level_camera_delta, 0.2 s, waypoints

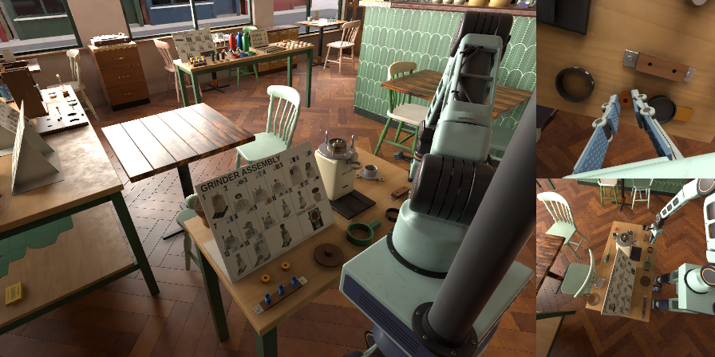R 501 706 857, 0 100 -1, 42 0 91, 23. Base. Camera 734, -2 57 82, 100 3 0

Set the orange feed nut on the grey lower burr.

R497480499500498500489 B500500500
